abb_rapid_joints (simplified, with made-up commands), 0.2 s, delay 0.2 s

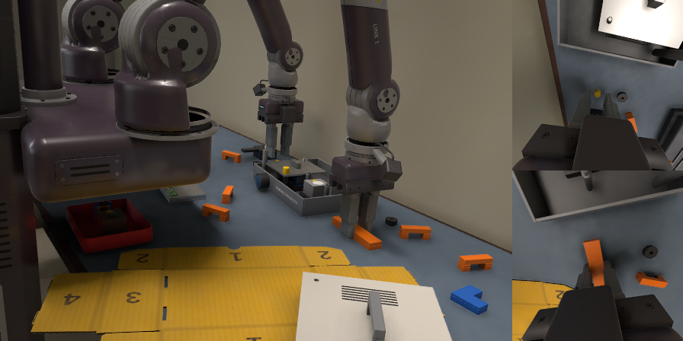R joints 4 21 47 97 0 15 -88, 386 -211 13, 1 0 -100, 99 -10 1, 23. L joints -3 33 33 85 0 29 -93, 467 168 34, 0 0 -100, -100 10 0, 26. Torso joints 582. Base. Camera -164 -791 360, 49 82 -31, 87 -50 6
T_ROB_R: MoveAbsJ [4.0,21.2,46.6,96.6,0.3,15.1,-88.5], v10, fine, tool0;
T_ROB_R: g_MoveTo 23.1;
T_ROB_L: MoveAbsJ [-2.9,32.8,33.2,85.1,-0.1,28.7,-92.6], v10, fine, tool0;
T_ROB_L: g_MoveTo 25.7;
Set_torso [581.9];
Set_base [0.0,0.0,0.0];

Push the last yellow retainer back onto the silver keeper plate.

T_ROB_R: g_MoveTo 0.1;
T_ROB_L: MoveAbsJ [-3.0,33.9,33.7,84.6,-0.1,27.7,-92.5], v40, fine, tool0;
Set_base [-0.1,0.1,0.0];
